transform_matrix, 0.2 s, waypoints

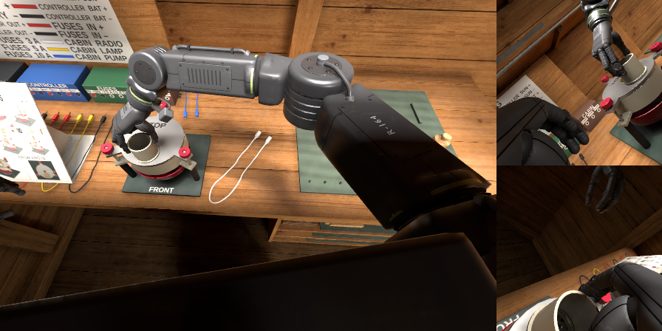R 467 204 1012, 0 1 -100, -21 98 1, 52, tips 13 10 105, 19 76 107, 5 74 105, -9 36 47, -19 35 43. L 341 441 1031, 37 -21 -91, -78 45 -42, 32, tips 13 -17 105, 20 -62 105, 5 -61 105, -8 -34 56, -18 -33 50. Base. Camera 119 -7 1446, 49 -8 -87, -15 -99 0
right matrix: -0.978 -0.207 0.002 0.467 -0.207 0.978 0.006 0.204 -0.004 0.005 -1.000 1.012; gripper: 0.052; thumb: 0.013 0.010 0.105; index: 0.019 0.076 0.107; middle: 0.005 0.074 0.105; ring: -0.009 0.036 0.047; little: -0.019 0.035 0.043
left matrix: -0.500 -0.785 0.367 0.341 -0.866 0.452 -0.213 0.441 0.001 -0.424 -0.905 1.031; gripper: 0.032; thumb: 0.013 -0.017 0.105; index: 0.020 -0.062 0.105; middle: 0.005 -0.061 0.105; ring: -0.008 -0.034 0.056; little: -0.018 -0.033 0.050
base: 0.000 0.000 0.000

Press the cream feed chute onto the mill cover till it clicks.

right matrix: -0.978 -0.207 0.001 0.467 -0.207 0.978 0.004 0.204 -0.002 0.004 -1.000 1.003; gripper: 0.036; thumb: 0.015 0.047 0.094; index: 0.018 0.065 0.107; middle: 0.005 0.048 0.098; ring: -0.009 0.036 0.048; little: -0.018 0.035 0.043
left matrix: -0.500 -0.785 0.367 0.341 -0.866 0.452 -0.213 0.441 0.001 -0.424 -0.906 1.031; thumb: 0.013 -0.017 0.104
